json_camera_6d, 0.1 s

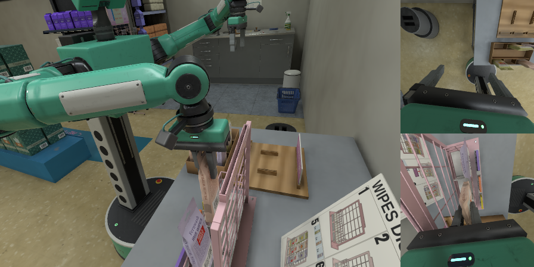R 17 84 467, 18 85 50, -93 -2 37, 15. L 173 -401 976, 9 86 51, -49 48 -73, 110. Base. Camera 562, -9 -86 -51
{"right": {"position": [0.017, 0.084, 0.467], "rotation": [-0.326, 0.533, -0.781, -0.927, -0.020, 0.373], "gripper": 0.015}, "left": {"position": [0.173, -0.401, 0.976], "rotation": [0.866, 0.187, -0.463, -0.492, 0.482, -0.725], "gripper": 0.110}, "base": [0.000, 0.000, 0.000]}

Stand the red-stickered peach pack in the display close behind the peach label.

{"right": {"position": [0.021, 0.116, 0.486], "rotation": [-0.326, 0.537, -0.778, -0.927, -0.019, 0.375], "gripper": 0.014}, "left": {"position": [0.173, -0.401, 0.976], "rotation": [0.866, 0.187, -0.463, -0.492, 0.483, -0.725], "gripper": 0.110}, "base": [0.000, 0.000, 0.000]}
